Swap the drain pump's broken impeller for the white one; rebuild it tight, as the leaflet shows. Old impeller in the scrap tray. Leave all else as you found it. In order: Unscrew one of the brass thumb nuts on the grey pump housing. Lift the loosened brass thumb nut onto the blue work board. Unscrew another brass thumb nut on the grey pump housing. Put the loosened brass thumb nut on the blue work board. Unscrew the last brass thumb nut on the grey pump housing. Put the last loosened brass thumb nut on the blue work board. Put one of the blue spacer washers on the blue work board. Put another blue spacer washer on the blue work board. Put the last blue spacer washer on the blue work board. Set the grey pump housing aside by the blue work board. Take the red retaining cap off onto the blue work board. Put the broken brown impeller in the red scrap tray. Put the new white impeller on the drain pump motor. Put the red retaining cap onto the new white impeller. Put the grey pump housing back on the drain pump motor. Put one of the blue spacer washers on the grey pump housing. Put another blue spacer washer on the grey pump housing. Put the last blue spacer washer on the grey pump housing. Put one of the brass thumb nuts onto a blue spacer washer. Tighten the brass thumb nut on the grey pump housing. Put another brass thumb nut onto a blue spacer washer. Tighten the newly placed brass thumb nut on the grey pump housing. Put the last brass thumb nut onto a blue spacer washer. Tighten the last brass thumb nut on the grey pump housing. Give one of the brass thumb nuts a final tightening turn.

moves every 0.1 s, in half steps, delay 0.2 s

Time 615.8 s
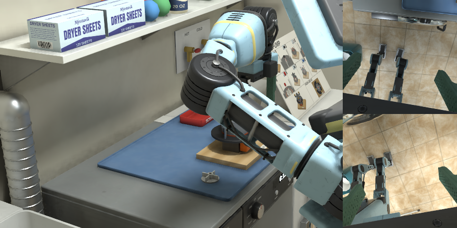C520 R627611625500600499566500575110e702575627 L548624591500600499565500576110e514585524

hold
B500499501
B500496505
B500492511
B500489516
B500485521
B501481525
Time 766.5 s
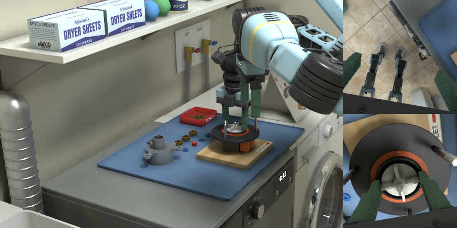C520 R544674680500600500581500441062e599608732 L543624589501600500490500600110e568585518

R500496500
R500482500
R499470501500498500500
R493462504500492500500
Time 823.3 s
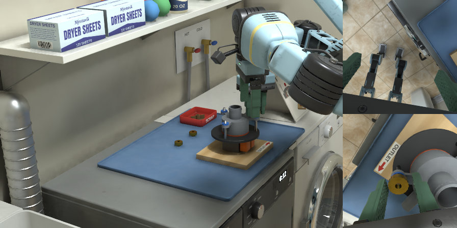C520 R560662679500600500408500462037e610613736 L543624589501600500490500600110e568585518

R500500500500388500500
R500500500501388499500
R500500500500386500500
R500500500500386500500
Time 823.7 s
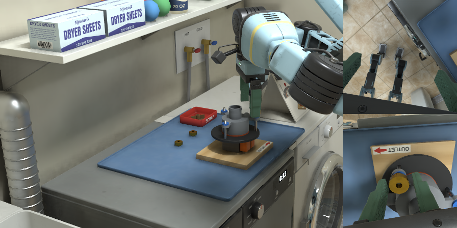C520 R560662679500600500468500405037e610614737 L543624589501600500490500600110e568585518

R500500500500388500500
R500500500500388500500
R500500500500386500500
R500500500500386500500
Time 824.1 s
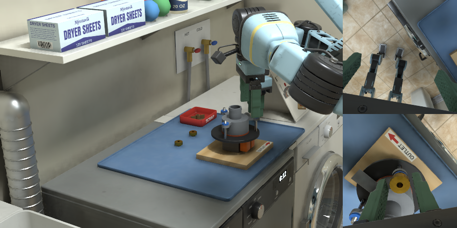C520 R560662679500600500550500414037e610613736 L543624589501600500490500600110e568585518

R500500500501386499500e496504502
R500500500501388499500
R500500500500388500500
R500500500500386500500
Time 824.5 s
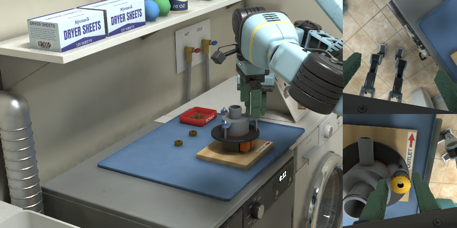C520 R560662679500600500596500471037e610614736 L543624589501600500490500600110e568585518

R501500501500386500500
R500500500500388500500
R500500500501388499500
R500500500501386499500
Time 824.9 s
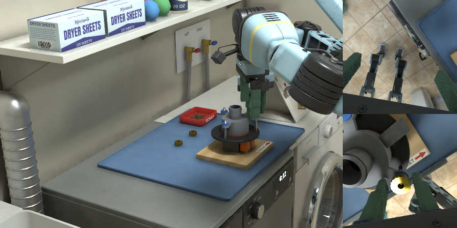C520 R560662679500600500578500562037e610614737 L543624589501600500490500600110e568585518

R500500500500386500500
R500500500500388500500
R500500500500388500500
R500500500500400500500
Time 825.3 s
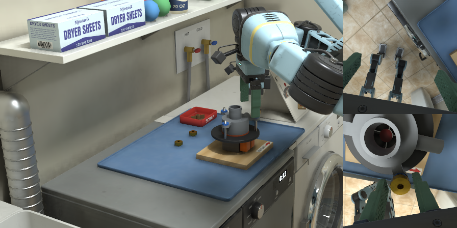C520 R560662679500600500505500600037e610614737 L543624589501600500490500600110e568585518

R500500500500442500500
hold
hold
R500500500500548500463
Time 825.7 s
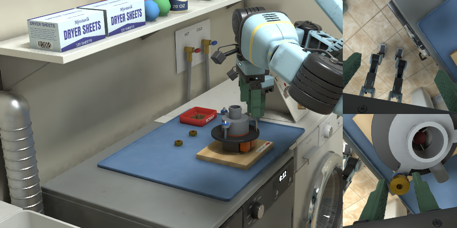C520 R560662679500600500442500581037e611614737 L543624589501600500490500600110e568585518

R500500500500596500500e499502501
R500500500500612500500
R500500500500614500500
R500500500500614500500
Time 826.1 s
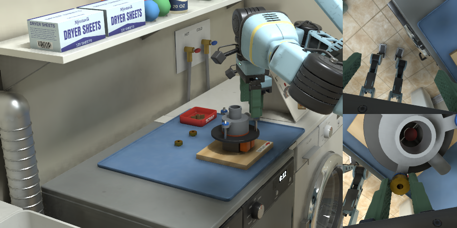C520 R560662679500600500472500596026e611614737 L543624589501600500490500600110e568585518

R500500500500612500500
R499500499500612500500
R499500499500614500500e497504503
R499500499499614501500
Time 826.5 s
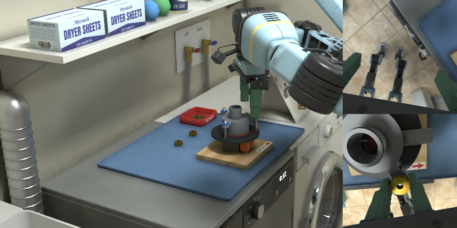C520 R560662679500600500554500584026e610614737 L543624589501600500490500600110e568585518

R499500499499614501500
R499500499500614500500
R497500497499614501500
R497500497500612503500
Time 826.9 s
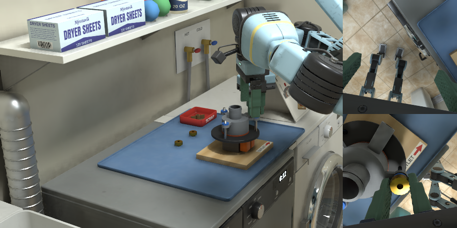C520 R560662679500600500599500514026e610614737 L543624589501600500490500600110e568585518

R497500497500612503500
R497500497499614501500
R496500499500614503500
R496500499500614503500
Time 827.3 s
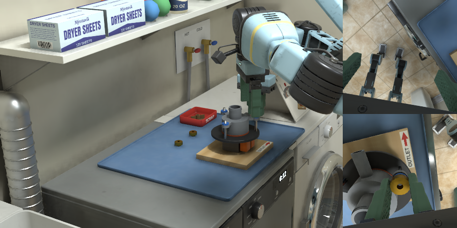C520 R560662679501600500576500435026e610614737 L543624589501600500490500600110e568585518

R496500499500614503500
R496500499500614503500e497504500
R496500499500612503500
R496500499501612501500
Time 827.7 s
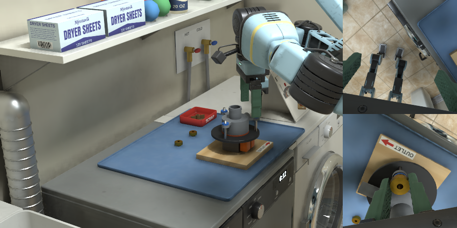C520 R561662679501600500501500400026e611613737 L543624589501600500490500600110e568585518

R496500502501614501500
R496500502501614501500
R496500502501614501500
R496500502501608501510
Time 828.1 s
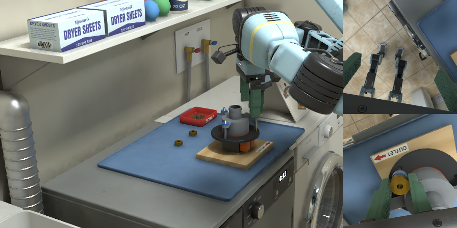C520 R560662679501600500425500434026e610614737 L543624589501600500490500600110e568585518

R496500502501536501500
R500500500500446500500
R501500499500398500500
R500500500500388500500
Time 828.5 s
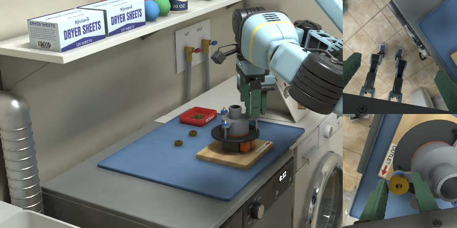C520 R560662679500600500401500490036e610613736 L543624589501600500490500600110e568585518

R500500500500386500500e500506503
R500500500500386500500
R500502500500388500500
R500500500500388500500
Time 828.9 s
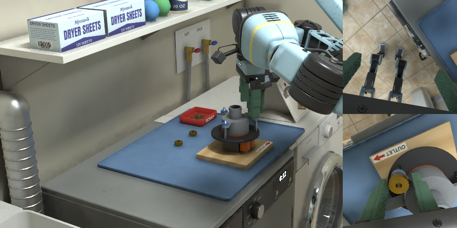C520 R560662679500600500430500428036e610614737 L543624589501600500490500600110e568585518

R500500500500386500500
R500500500500386500500
R500500500500388500500
R500500500500388500500
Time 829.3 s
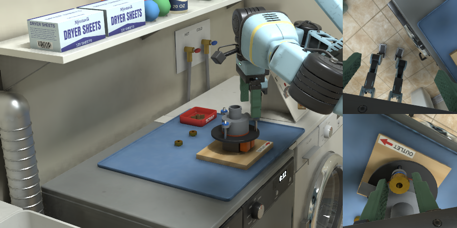C520 R560662679500600500519500402036e610614737 L543624589501600500490500600110e568585518

R500500500500386500500
R500500500500386500500
R500500500500386500500e497504500
R500500500500388500500
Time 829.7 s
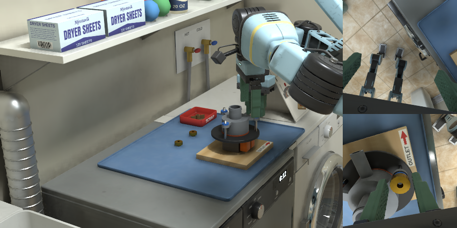C520 R560662679500600500586500450036e611613737 L543624589501600500490500600110e568585518

R500500500500388500500
R500498500500386500500
R500500500500386500500
R500500500501388499500
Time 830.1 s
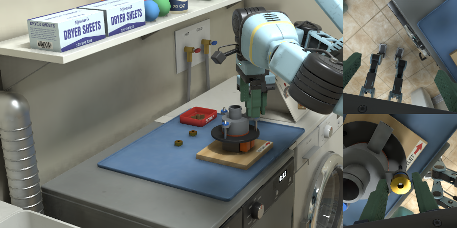C520 R560662679500600500595500532036e610614737 L543624589501600500490500600110e568585518

R500500500501388499500
R500500500500386500500
R500500500500386500500
R500500500500388500500e497508503
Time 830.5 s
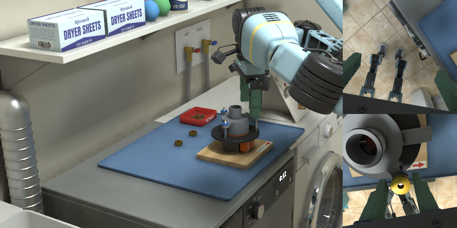C520 R560662679500600500548500588036e610613736 L543624589501600500490500600110e568585518

R500500500500388500500
R501502501500416500500
R500500500500462500500
hold
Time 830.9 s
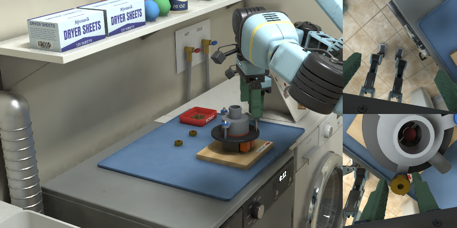C520 R560662679500600500465500594036e610615737 L543624589501600500490500600110e568585518

hold
R499500501500508500464
R499500501500548500500
R500500500500590500500
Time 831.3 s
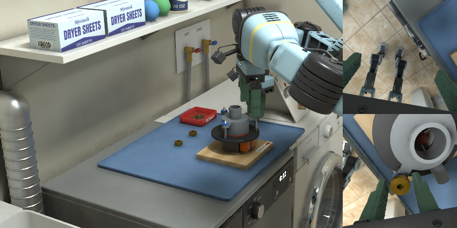C520 R560662679500600500441500581036e610614737 L543624589501600500490500600110e568585518

R500500500501610501500
R500500500500612500500
R500500500500612500500
R500500500500614500500
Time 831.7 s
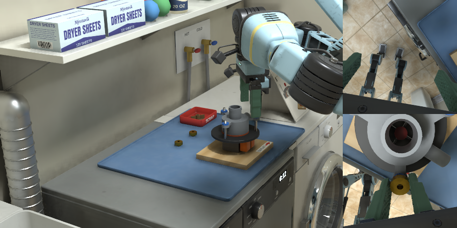C520 R560662679500600500493500600027e610614737 L543624589501600500490500600110e568585518

R501500499500614500500
R500500497500614500500
R500500497500614500500
R500500497500614500500
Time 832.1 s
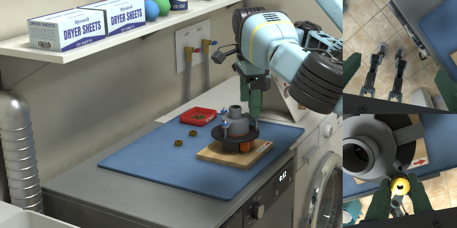C520 R560662679500600500563500578027e611614737 L543624589501600500490500600110e568585518

R500500497500612500500e496506502
R497500497499612501500
R497500497499614501500
R497500497499614501500
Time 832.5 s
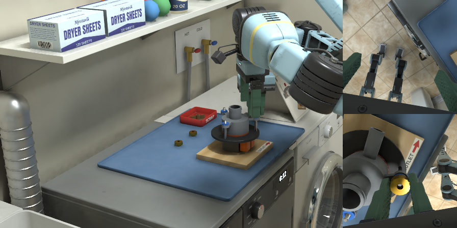C520 R560662679501600500600499493027e610614737 L543624589501600500490500600110e568585518

R497500497500614503500
R497500497500614503500
R496500499500612503500
R496500499501612501500
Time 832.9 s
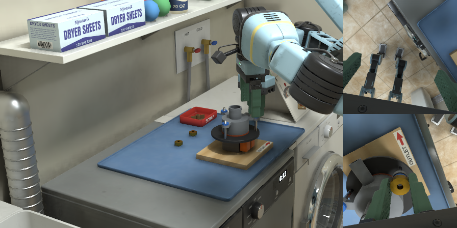C520 R561662679501600500560500420027e611614737 L543624589501600500490500600110e568585518

R496500499501614501500
R496500499501614501500
R494500500501614501500
R494500500501614501500
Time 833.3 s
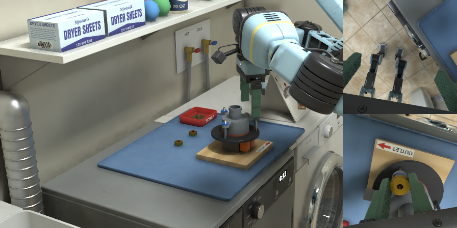C520 R561662679501600500480500402027e611614737 L543624589501600500490500600110e568585518

R496500502501614501500
R496500502501612501500e499502501
R496500502501606501510
R496500502501538501500
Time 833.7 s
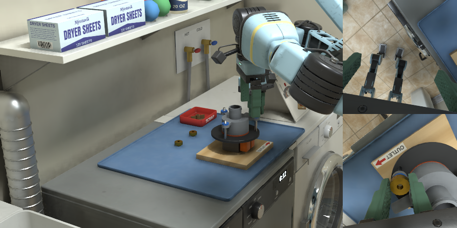C520 R560662679501600500413500451027e611613737 L543624589501600500490500600110e568585518

R499500501500448500500
R500500500500398500500
R500500500500386500500
R500500500500386500500
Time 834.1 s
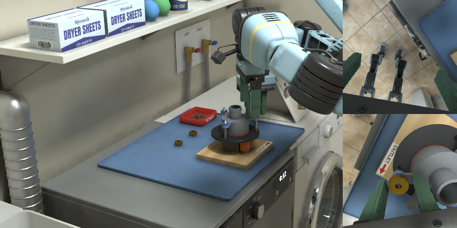C520 R560662679500600500403500474037e610614737 L543624589501600500490500600110e568585518

R500500500500388500500
R500500500500388500500
R500500500500386500500
R500500500500386500500e499506501
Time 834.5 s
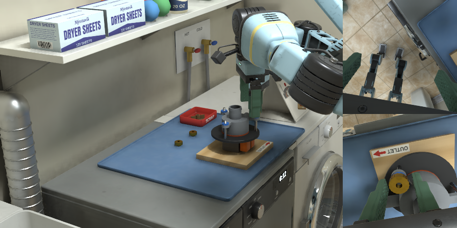C520 R560662679500600500456500410037e611613737 L543624589501600500490500600110e568585518

R500500500500386500500
R500500500500388500500
R500500500500388500500
R500500500500386500500
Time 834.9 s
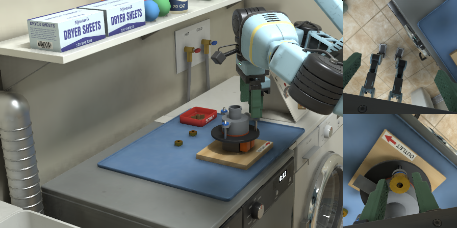C520 R560662679500600500529500404037e610614737 L543624589501600500490500600110e568585518

R500500500500386500500
R500500500500388500500
R500500500500388500500
R500500500500386500500
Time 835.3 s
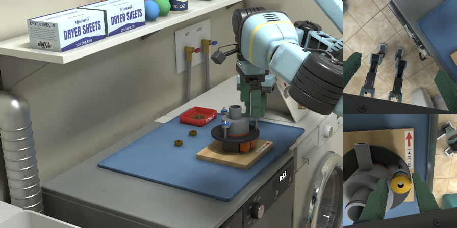C520 R560662679500600500595500469037e610614737 L543624589501600500490500600110e568585518

R500500500500386500500
R500500500500386500500
R500500500500388500500e494506500
R500500500501388499500
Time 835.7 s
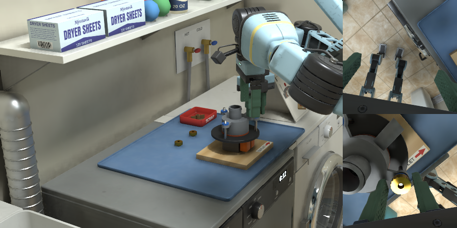C520 R560662679500600500591500542037e611614737 L543624589501600500490500600110e568585518

R500502500501386499500
R500500500500386500500
R500500500500388500500
R500500500500388500500
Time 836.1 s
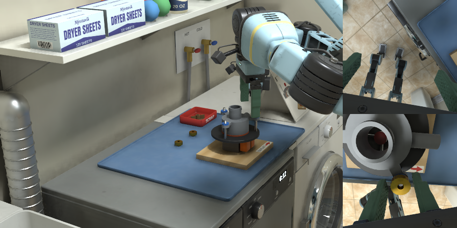C520 R560662679500600500528500596037e610614736 L543624589501600500490500600110e568585518

R500500500500416500500
R500500500500462500500
hold
hold
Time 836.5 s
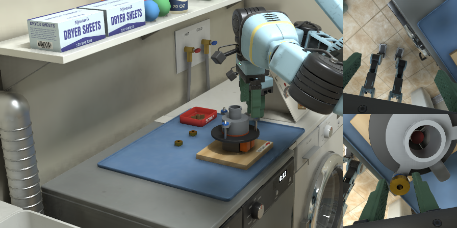C520 R560662679500600500444500583037e610614737 L543624589501600500490500600110e568585518

R500500500500546500463
R501500501500592500500
R503500500500610500500
R500500500500610500500
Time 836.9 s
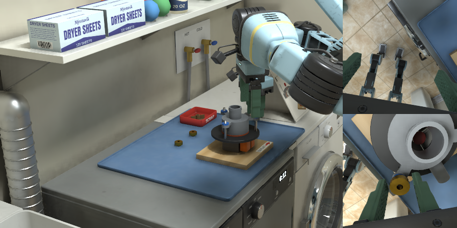C520 R560662679500600500444500583037e610614737 L543624589501600500490500600110e568585518

R501500499500610500500
R501500499500610500500
R501500499500610500500
R501500499500610500500e499504501
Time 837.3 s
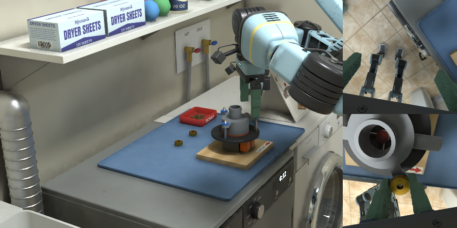C520 R560662679500600500522500597026e610614737 L543624589501600500490500600110e568585518

R500500497500610500500
R500500497500610500500
R500500497500610500500
R500500497501610501500
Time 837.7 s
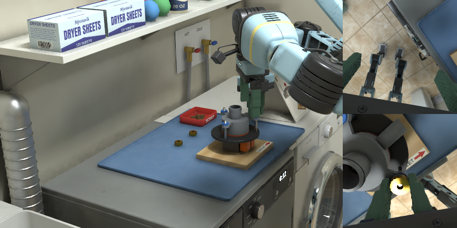C520 R560662679500600500587500549026e610614737 L543624589501600500490500600110e568585518

R500500497501610501500
R497500497499610501500
R497500497499610501500
R497500497500610503500e499504501
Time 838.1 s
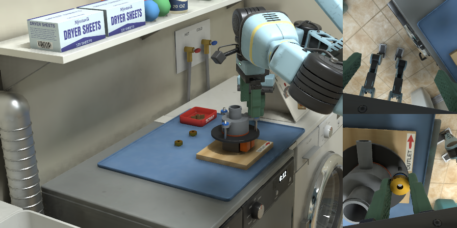C520 R560662679501600501591500459026e610613737 L543624589501600500490500600110e568585518

R497500497500610503500
R497500497500610503500
R496500499500610503500
R496500499500610503500
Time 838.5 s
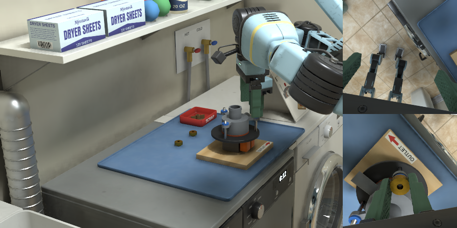C520 R561662679501600500532500405026e610614737 L543624589501600500490500600110e568585518

R496500499500610503500
R497500500501602501500
R497500500501564501500
hold
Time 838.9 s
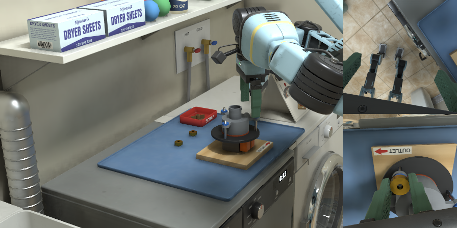C520 R561662679501600500461500408026e611614737 L543624589501600500490500600110e568585518

hold
R497500500500500500500
hold
R497500500500500500514
hold
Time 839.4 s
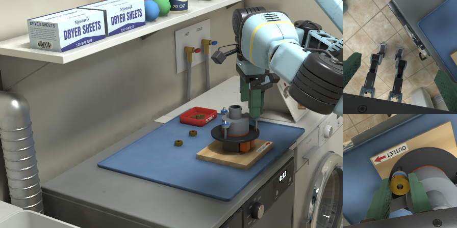C520 R560662679500600500429500430026e611613737 L543624589501600500490500600110e568585518

hold
hold
R500496500
R500484500
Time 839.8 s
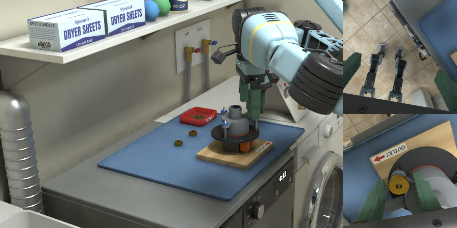C520 R560662679500600500429500430040e610613736 L543624589501600500490500600110e568585518

R499466501500496500500
R494438503501480501500e491488497
R486420506500462500500e489476495
R471430511500452500500
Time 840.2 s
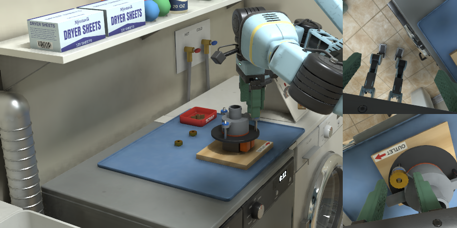C520 R560657679500600500431500428040e610612736 L543624589501600500490500600110e568585518

R451448517500450500500
R430482525501448499500
R413512531500446500500
R409536533500444500500
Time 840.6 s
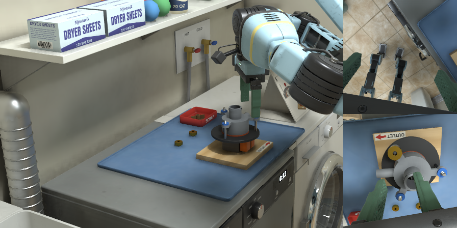C520 R552643682500600500460500408040e607606734 L543624589501600500490500600110e568585518

R412550533500442500500
R415560532500442503500
R417566530500442503500
R420570529501440501500e448510476
